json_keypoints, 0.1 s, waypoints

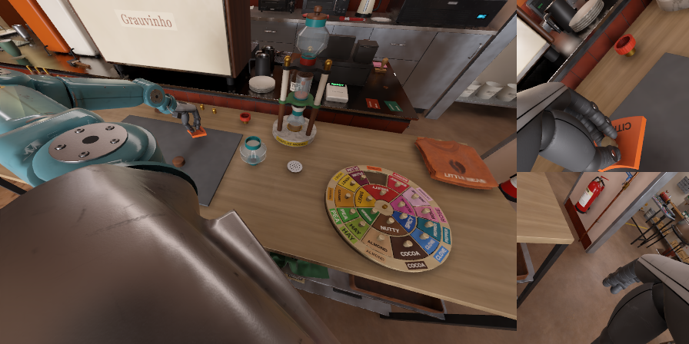R 328 -460 202, 0 0 -100, 94 -34 0, 96, tips 15 -12 123, 21 106 124, 4 106 125. L 267 688 75, 0 0 -100, -89 -46 0, 8, tips 15 -36 124, 23 -58 125, 6 -58 125. Base. Head 52 52. Camera 112 59 524, 39 49 -78, 78 -62 0
{"right": {"points": [327.9, -459.6, 322.5, 273.1, -439.8, 202.6, 382.1, -479.5, 202.4], "thumb": [15.1, -12.0, 123.1], "index": [21.2, 105.6, 124.2], "middle": [4.1, 106.3, 125.3]}, "left": {"points": [266.6, 687.2, 195.4, 254.7, 681.3, 75.3, 279.1, 694.0, 75.4], "thumb": [15.3, -35.7, 123.9], "index": [23.4, -58.4, 125.2], "middle": [6.3, -58.2, 125.1]}, "base": [0.0, 0.0, 0.000], "head": [0.902, 0.901]}

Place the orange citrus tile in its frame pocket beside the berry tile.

{"right": {"points": [327.7, -459.6, 321.8, 272.9, -439.7, 202.0, 381.9, -479.4, 201.7], "thumb": [15.0, -12.0, 123.1]}, "left": {"points": [267.2, 687.4, 211.1, 258.4, 683.1, 91.1, 276.3, 692.2, 91.2], "thumb": [15.8, -41.1, 122.4], "index": [23.2, -55.5, 124.3], "middle": [6.1, -55.7, 124.0]}, "base": [-0.2, 0.1, 0.000], "head": [0.898, 0.901]}
